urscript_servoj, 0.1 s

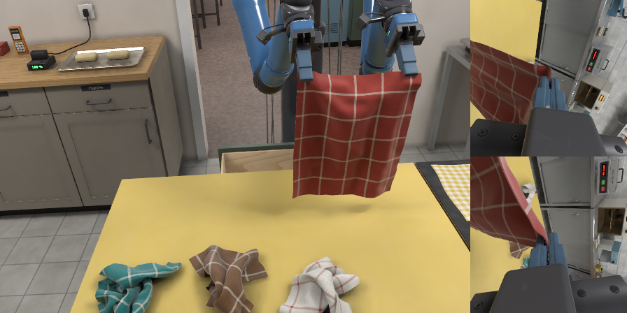R joints -20 27 126 -17 -100 -81, 612 -85 1178, 82 0 -57, 57 0 82, 6. L joints -12 26 129 -10 -100 95, 613 140 1176, 82 0 -58, 58 -1 82, 2. Torso joints 681. Base. Camera 1492 -210 1547, -84 -4 -54, -1 100 -7
servoj([-0.3563, 0.4695, 2.2076, -0.2918, -1.7374, -1.4123]) # right
rq_move(238) # right
servoj([-0.2118, 0.4466, 2.2545, -0.1765, -1.7538, 1.6554]) # left
rq_move(250) # left
set_torso([0.681])
set_base([0.000, 0.000, 0.0000])

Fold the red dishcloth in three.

servoj([-0.3411, 0.4937, 2.1514, -0.2772, -1.7100, -1.4099]) # right
rq_move(237) # right
servoj([-0.1954, 0.4690, 2.1987, -0.1617, -1.7255, 1.6544]) # left
rq_move(255) # left
set_base([0.000, 0.000, -0.0001])
